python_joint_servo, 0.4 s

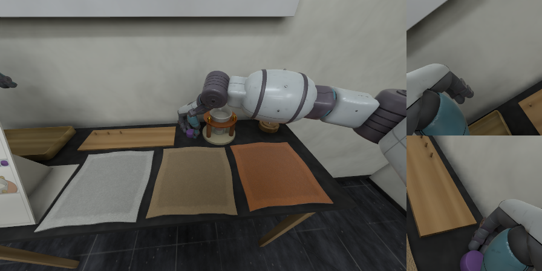R joints 120 40 -86 113 64 -62 38, 729 11 21, 0 0 -100, 77 64 0, 39, tips 22 27 153, 30 86 155, 6 86 155. L joints 79 69 0 106 71 -101 15, 659 557 259, 0 0 -100, -100 0 0, 119, tips 21 13 152, 30 -130 154, 6 -130 154. Torso joints 280. Base. Head -5 42. Camera 261 -7 415, 74 -6 -67, -9 -100 0
right.servo_j([2.101, 0.695, -1.499, 1.967, 1.120, -1.074, 0.669])
right.gripper.move(0.039)
right.move_thumb(0.022, 0.027, 0.153)
right.move_index(0.030, 0.086, 0.155)
right.move_middle(0.006, 0.086, 0.155)
left.servo_j([1.381, 1.196, -0.003, 1.842, 1.235, -1.767, 0.258])
left.gripper.move(0.119)
left.move_thumb(0.021, 0.013, 0.152)
left.move_index(0.030, -0.130, 0.154)
left.move_middle(0.006, -0.130, 0.154)
torso.move(0.280)
base.move(0.000, 0.000, 0.000)
head.move(-0.087, 0.733)

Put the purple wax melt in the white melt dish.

right.gripper.move(0.019)
right.move_thumb(0.022, 0.037, 0.152)
right.move_index(0.030, 0.080, 0.153)
right.move_middle(0.006, 0.081, 0.153)
